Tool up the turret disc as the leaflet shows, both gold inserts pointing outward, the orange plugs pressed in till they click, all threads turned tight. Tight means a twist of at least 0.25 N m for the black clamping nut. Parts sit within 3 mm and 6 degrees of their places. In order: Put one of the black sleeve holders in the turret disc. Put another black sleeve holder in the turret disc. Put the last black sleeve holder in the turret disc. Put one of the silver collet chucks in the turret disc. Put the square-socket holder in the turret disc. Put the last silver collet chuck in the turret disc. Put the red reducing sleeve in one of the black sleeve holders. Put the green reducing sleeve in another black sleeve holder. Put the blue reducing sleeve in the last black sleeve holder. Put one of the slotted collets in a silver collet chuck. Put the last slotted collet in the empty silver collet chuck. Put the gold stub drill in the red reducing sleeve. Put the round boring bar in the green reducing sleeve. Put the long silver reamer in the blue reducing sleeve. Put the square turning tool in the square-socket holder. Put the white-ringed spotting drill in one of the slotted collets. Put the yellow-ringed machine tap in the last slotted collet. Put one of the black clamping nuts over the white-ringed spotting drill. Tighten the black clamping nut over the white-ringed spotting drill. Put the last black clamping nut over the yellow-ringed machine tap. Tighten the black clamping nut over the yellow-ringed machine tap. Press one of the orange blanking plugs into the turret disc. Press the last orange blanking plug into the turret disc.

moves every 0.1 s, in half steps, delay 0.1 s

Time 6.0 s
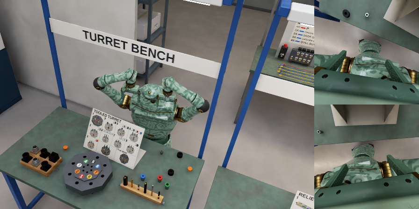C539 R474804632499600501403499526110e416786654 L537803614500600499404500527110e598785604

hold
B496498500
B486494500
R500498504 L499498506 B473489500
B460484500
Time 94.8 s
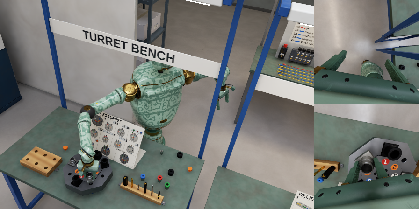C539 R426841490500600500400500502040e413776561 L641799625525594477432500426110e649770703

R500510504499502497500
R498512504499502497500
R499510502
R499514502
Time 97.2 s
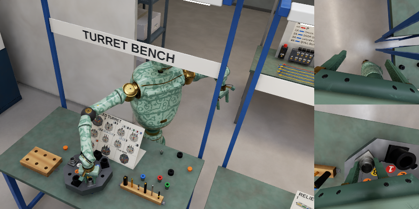C539 R426853490501600499400501503044e414779560 L641799625525594477432500426110e649770703

hold
R500500500
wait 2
R502496501
R502472501
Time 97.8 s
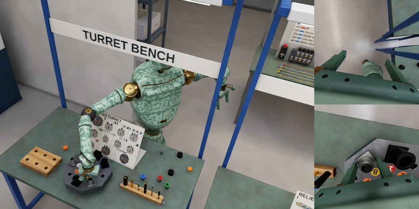C539 R426853490501600499400501503054e414779560 L641799625525594477432500426110e649770703

R505448503
R531442509
R561452516
R588476521
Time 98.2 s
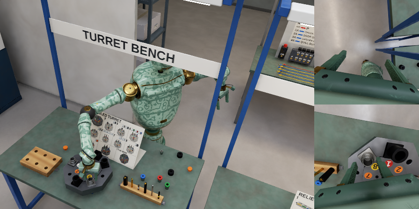C539 R431843491501600499400501503054e413776562 L641799625525594477432500426110e649770703

R601500523501502498500
R606514526
R606518526
R606518526
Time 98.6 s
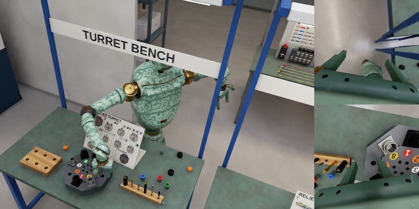C539 R451843496501600499400501504054e415778559 L641799625525594477432500426110e649770703

R608518527500500500500
R606518526
R606518526
R604518525e550516465
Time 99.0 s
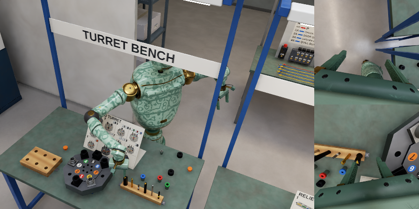C539 R473847501500600499400500504054e423782552 L641799625525594477432500426110e649770703

R604518525501502498500e554516465
R606518526e561518464
R605518528
R606516526
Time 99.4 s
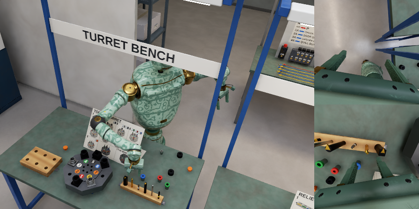C539 R495851507501600500400501505054e436786545 L641799625525594477432500426110e649770703

R604518525
R606520526500502500500
R602522526
R595526525
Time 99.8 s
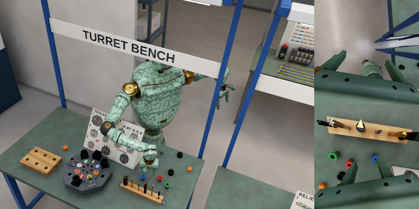C539 R517855512500600500400500506054e453790539 L641799625525594477432500426110e649770703

R582532520
R555538515
R528538508
R508526502
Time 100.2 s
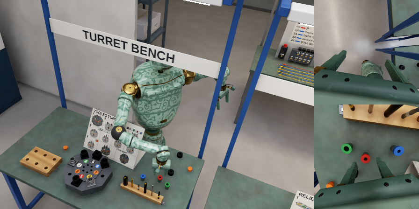C539 R532862516500600500400500506054e464795539 L641799625525594477432500426110e649770703

hold
hold
hold
hold
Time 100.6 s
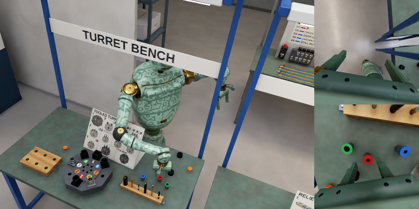C539 R533864516500600500400500506054e465796539 L641799625525594477432500426110e649770703

hold
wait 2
R496514503500500500497
R494528503
R494532503
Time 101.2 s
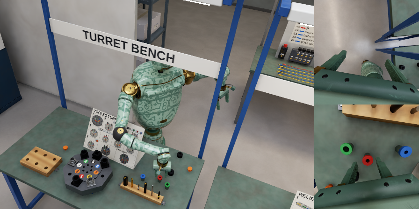C539 R532867516500600500400500506051e464798539 L641799625525594477432500426110e649770703

R496526503
R499514502
hold
hold
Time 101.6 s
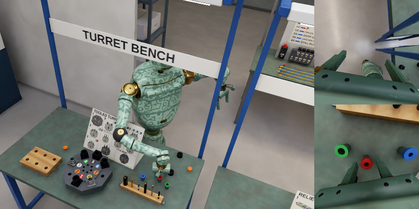C539 R532871516500600500400500506051e465799540 L641799625525594477432500426110e649770703

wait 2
R499500502500500500460
R499500502500500500460
R499498502500500500460
R500498500500500500490
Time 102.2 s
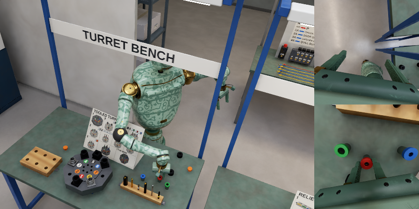C539 R532871516500600500400500506032e465799540 L641799625525594477432500426110e649770703

R500498500500500500490
R500498500500500500490
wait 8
R499470502
R496438500
R479414496
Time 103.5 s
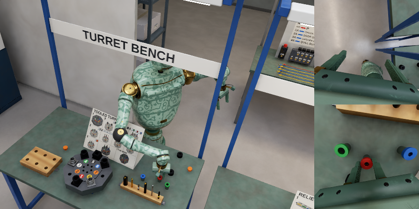C539 R532867516500600500400500506032e463796539 L641799625525594477432500426110e649770703

R463408494
R438416488
R418432484
R402452481
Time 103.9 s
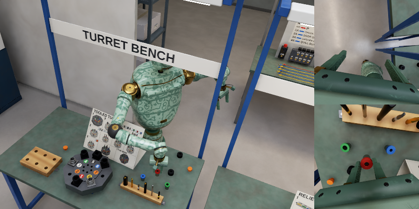C539 R522850515501600500400501506032e451787539 L641799625525594477432500426110e649770703

R394466479
R389476479
R388478478
R389478479
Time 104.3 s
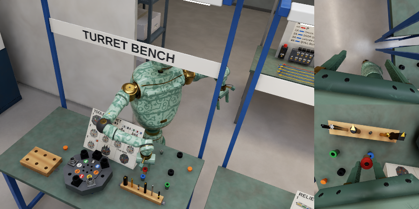C539 R501844510501600500400501506032e434783545 L641799625525594477432500426110e649770703

R389478479
R391478480499502502500
R393478481
R391480480
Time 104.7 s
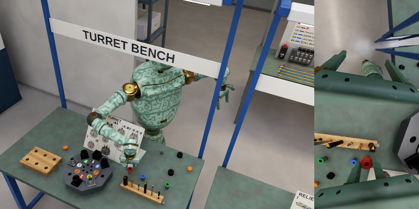C539 R478839506501600500400501507032e421778554 L641799625525594477432500426110e649770703

R392480478
R392478478
R391478480
R393478481
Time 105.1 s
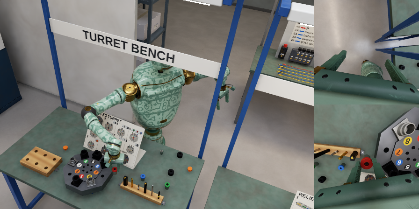C539 R456835501501600500400501507032e412775562 L641799625525594477432500426110e649770703

R393478481
R393480481
R393480481501500503500
R393480481
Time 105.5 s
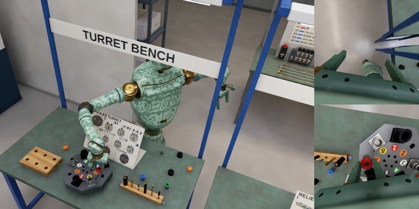C539 R433831497501600500400501507032e409773566 L641799625525594477432500426110e649770703

R393482481
R397490481
R410502483
R438520488
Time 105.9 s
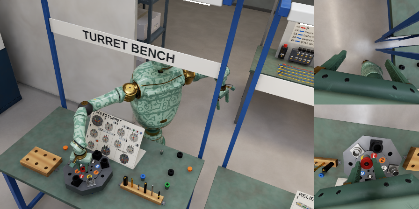C539 R411829493501600500400501506032e410773565 L641799625525594477432500426110e649770703

R468530492
R488522496
hold
R502500501
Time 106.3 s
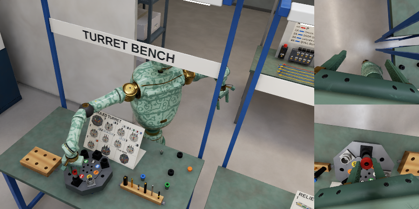C539 R405834491500600500400500506032e411774564 L641799625525594477432500426110e649770703

hold
hold
R501504498501500498500
R502510496499500497500
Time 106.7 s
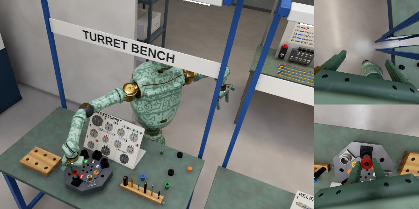C539 R405834491500600500400500507032e411774564 L641799625525594477432500426110e649770703

R502514496
R501514498
R500514500
R500518500
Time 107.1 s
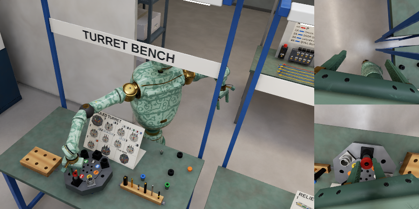C539 R405837490501600499400501507032e411775563 L641799625525594477432500426110e649770703

R502524501
R502528501
R502524501
R502518501
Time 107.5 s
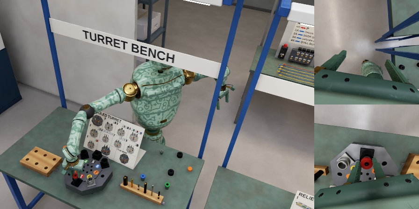C539 R405843490501600499400501507032e412776562 L641799625525594477432500426110e649770703

hold
R502502501
hold
hold
R502500501500500500519
